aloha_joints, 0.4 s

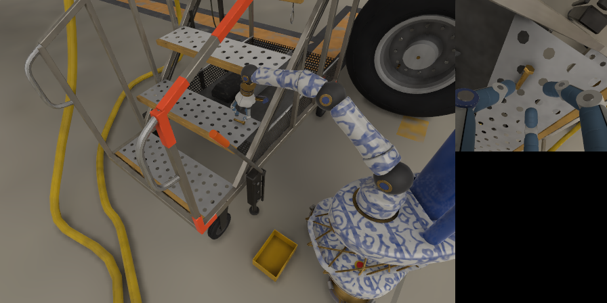R joints 56 50 20 50 -20 68 -85, 496 -503 691, 13 -22 -97, 71 70 -7, 39, tips 0 -31 147, 22 13 147, -22 13 147. Torso joints 198. Camera 592 448 1483, 0 -67 -74, -99 9 -8
[0.983, 0.877, 0.343, 0.878, -0.355, 1.181, -1.485, 0.27, 0.000, -0.031, 0.147, 0.022, 0.013, 0.147, -0.022, 0.013, 0.147, 0.198]

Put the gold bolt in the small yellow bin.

[0.947, 1.022, 0.321, 0.719, -0.368, 1.178, -1.484, 0.23, 0.000, -0.028, 0.146, 0.019, 0.011, 0.145, -0.019, 0.011, 0.145, 0.198]
